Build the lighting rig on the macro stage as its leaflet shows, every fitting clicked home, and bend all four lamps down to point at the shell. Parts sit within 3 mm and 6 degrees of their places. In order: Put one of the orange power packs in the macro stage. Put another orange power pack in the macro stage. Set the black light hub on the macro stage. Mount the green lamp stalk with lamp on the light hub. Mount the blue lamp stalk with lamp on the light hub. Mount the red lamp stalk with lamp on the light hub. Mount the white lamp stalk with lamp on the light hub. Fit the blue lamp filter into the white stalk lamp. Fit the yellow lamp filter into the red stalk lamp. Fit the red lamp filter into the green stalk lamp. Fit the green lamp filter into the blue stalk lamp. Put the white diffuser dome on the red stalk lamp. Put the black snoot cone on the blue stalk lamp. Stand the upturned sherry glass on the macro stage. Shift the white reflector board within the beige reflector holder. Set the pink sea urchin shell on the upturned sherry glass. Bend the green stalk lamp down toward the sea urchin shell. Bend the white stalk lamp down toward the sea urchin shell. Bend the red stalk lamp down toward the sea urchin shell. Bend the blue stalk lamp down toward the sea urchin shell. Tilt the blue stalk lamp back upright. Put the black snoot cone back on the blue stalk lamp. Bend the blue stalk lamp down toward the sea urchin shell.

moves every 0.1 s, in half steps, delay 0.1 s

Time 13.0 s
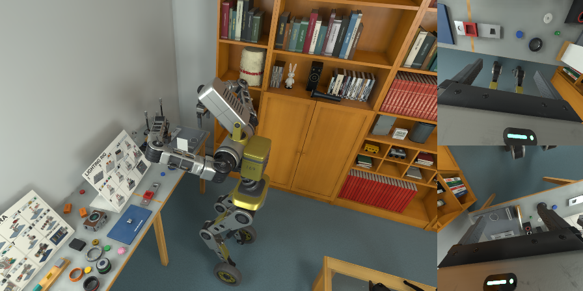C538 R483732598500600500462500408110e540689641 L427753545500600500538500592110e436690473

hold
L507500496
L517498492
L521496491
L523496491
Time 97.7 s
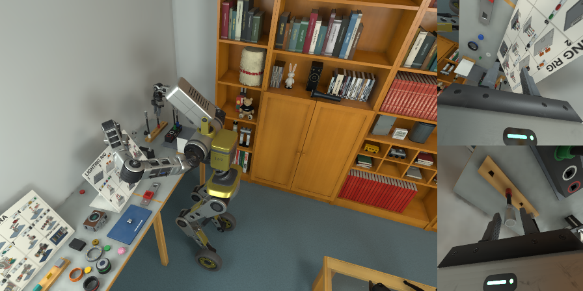C538 R387773682487598489566500425041e460719658 L376734526500594535400500501045e415696448

hold
hold
hold
R500488500
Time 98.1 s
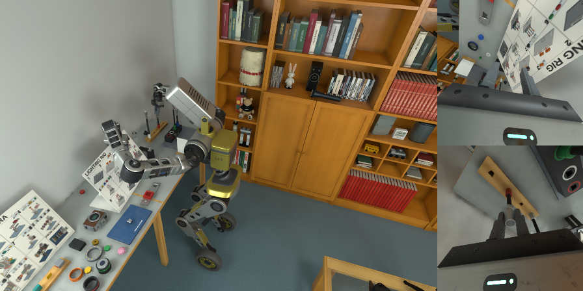C538 R387773682487598489566500425021e460719658 L376734526500594535400500501045e415696448

R500464500
R500436500
R500412498
R505400490
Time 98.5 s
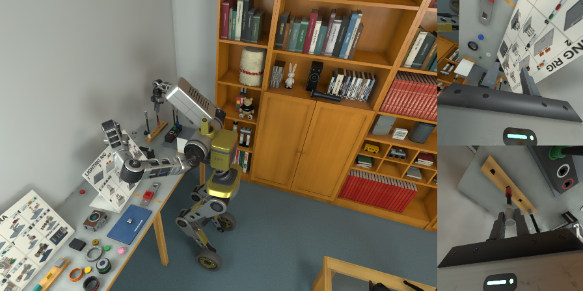C538 R387764682487598489566500425021e460716657 L376734526500594535400500501045e415696448

R518400474
R531422459
R541458444
R549484434
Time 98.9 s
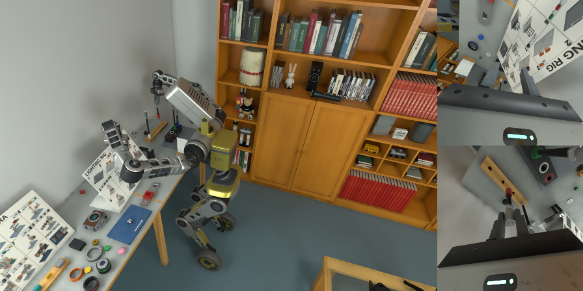C538 R392745675487599489566501425021e464707659 L376734526500594535400500501045e415696448

R556494423
R563498412e569496528
R566500406
R566504406
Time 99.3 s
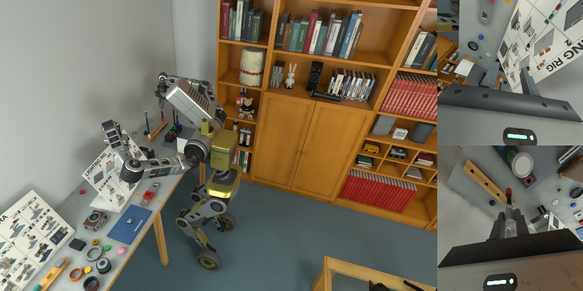C538 R404744659486599490566501425021e480706666 L376734526501594535400500501045e415696448

R554528425
R536560449
R518572472
R505562490
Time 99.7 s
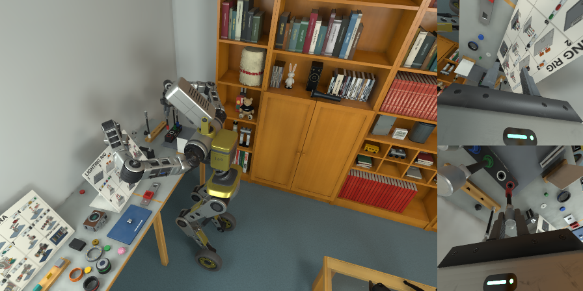C538 R414752645487599489566500425021e490708670 L376734526500594535400500501045e415696448

R502538498
hold
hold
hold
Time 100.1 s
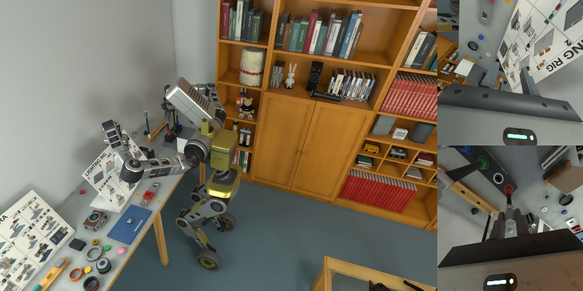C538 R414759644487598489566500425021e491712670 L376734526500594535400500501045e415696448

R498508498
R496514498
R496518498
R498516498
R500510500
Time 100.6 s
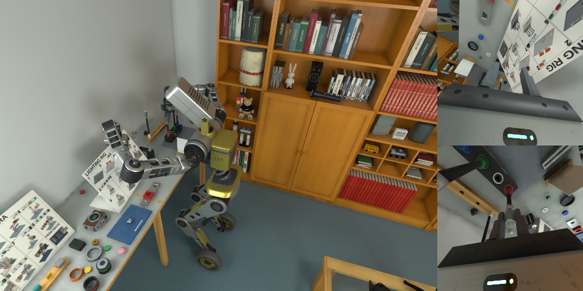C538 R414761644487598489566500425021e490712670 L376734526500594535400500501045e415696448

hold
R500500500
hold
R500502500
R500510500
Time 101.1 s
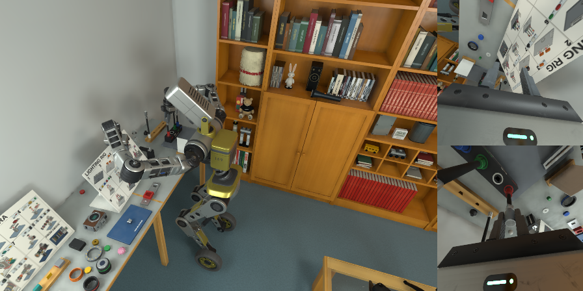C538 R414762644487598489566500425021e490713670 L376734526500594535400500501045e415696448

R500520500
R500524500
R502530500
R500530500
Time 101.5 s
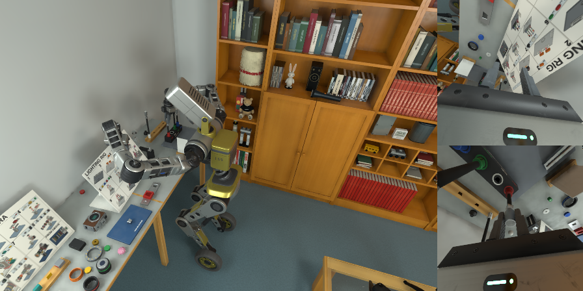C538 R414764644486598488566500425021e490713671 L376734525500594535400500501045e415696448

hold
hold
hold
R500520500
R500512500
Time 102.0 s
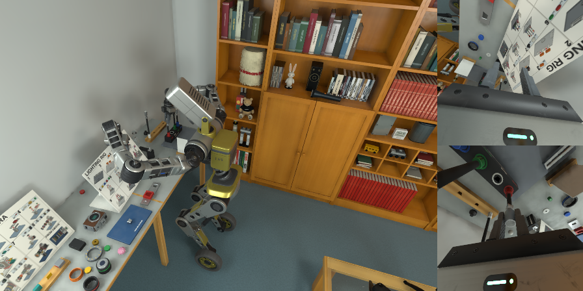C538 R414764644486598488566500425021e491714671 L376734525500594535400500501045e415696448

R500502500
R500496500
R500494500
hold
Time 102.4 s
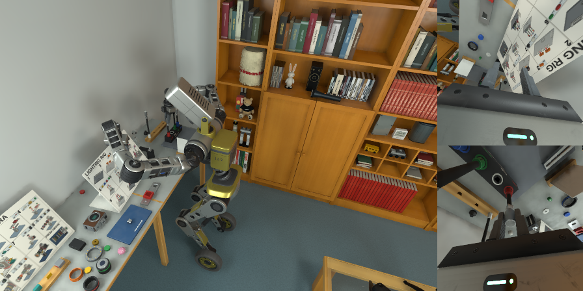C538 R414764644487598488566500425021e491714671 L375734526500594535400500501045e415696448

hold
R498494500502498500519
hold
R502498500500500498500
R502502500
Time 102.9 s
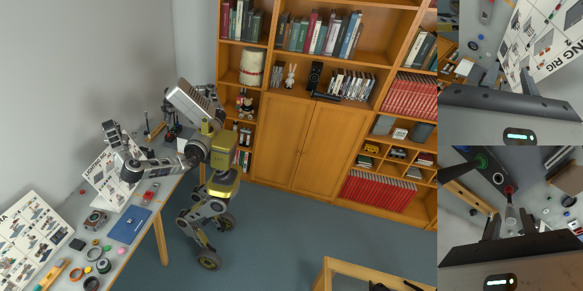C538 R414763644486598489566501425040e490713671 L376734526500594535400500501045e415696448

R500490500
R500468500
R492448501502500500500e487474493
R480438502504500498500
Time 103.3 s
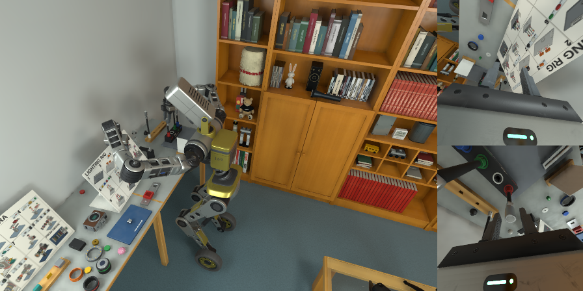C538 R414760644487598488566500425040e490712670 L376734526500594535400500501045e415696448

R456438504505500494500
R430442506507500489500
R410448510511500487500
R403452512511500489500
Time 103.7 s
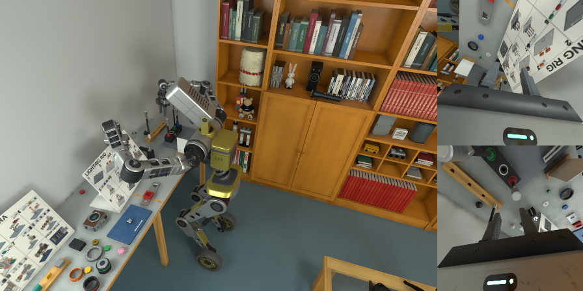C538 R405747645491599492566500425040e479705666 L376734526500594535400500501045e415696448

R411460513507500493500
R423470514506500496500
R433476514506500496500
R443488511
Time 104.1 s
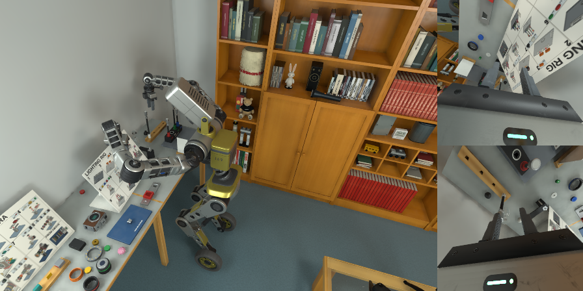C538 R386738647498600497566499425040e458699651 L376734526500594535400500501045e415696448

R458512507504502498500
R477526508
R488518505
hold
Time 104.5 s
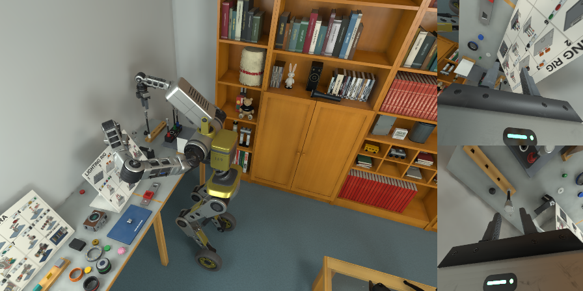C538 R377739649501600499565499424040e446701639 L375734526500594535400500501045e415696448

R500500500
hold
hold
R498520500
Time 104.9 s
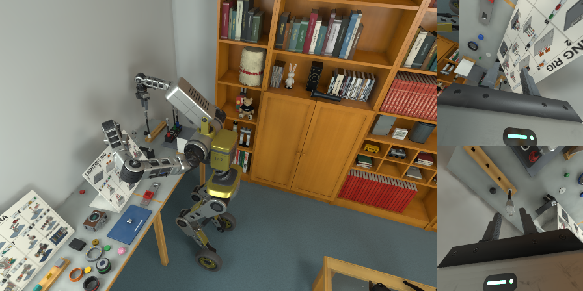C538 R377740649500600500565500424040e446701639 L376734526500594535400500501045e415696448

R496542500502498500500
R498554500
R500552500500500500500
R500542500
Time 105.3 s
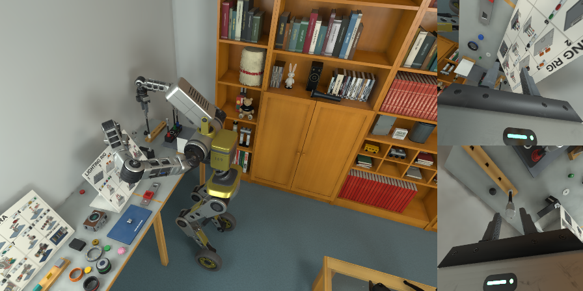C538 R376747649500600501566500425040e447704641 L375734526500594535400500501045e415696448

R498530500
R500516500
hold
hold
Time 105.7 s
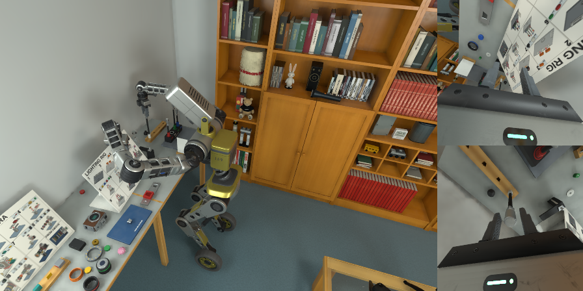C538 R376754649500600500566500425040e448707643 L375734526500594535400500501045e415696448

hold
R500500500500500500460
hold
hold
hold
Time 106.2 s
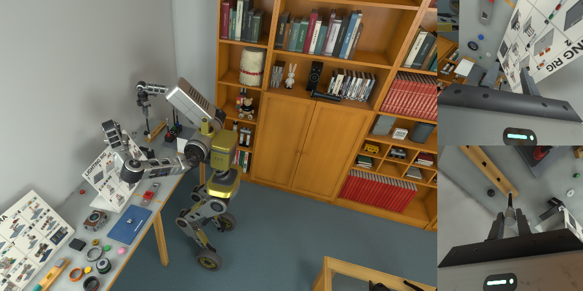C538 R376754649500600500566500425021e448707644 L376734526500594535400500501045e415696448

R500488500
R500466500
R500438500
R500416500
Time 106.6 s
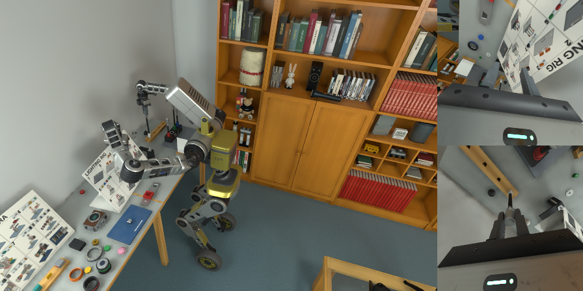C538 R376751649500600500566500425021e447706643 L375734526500594535400500501045e415696448

R508404499
R524402500
R542420502
R561454505
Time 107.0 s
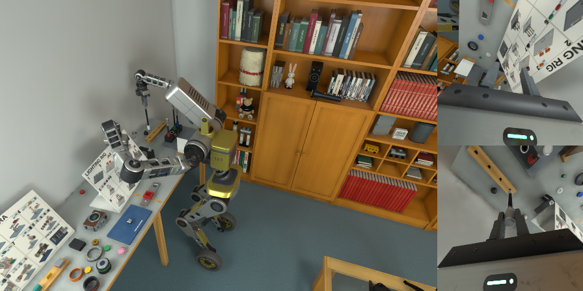C538 R378731649500600500566500425021e446697637 L375734526500594535400500501045e415696448

R571482506
R583492507e588480571
R597494510e604474566
R608500515e609484561
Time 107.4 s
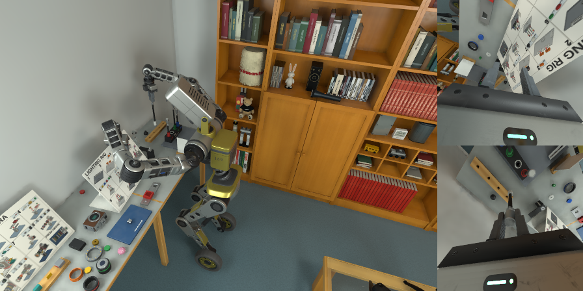C538 R393725650500600501566501425021e462692651 L375734526501594535400500501045e415696448

R610504523e607492551
R588524521e590506539
R557554513e563522531
R529570508
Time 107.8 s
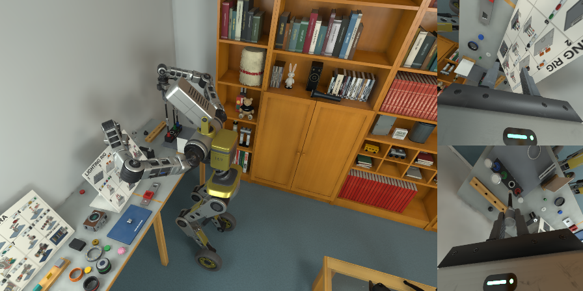C538 R414726654499600501566501425021e484690662 L376734526500594535400500501045e415696448

R512564505
R504542502
R500518500
hold
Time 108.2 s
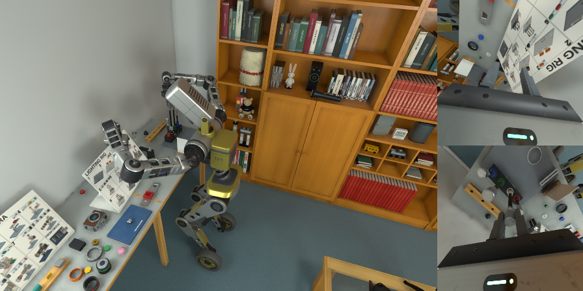C538 R418739655500600500566500425021e489696666 L376734526500594535400500501045e415696448

hold
R498506498
R498514498
R498518500
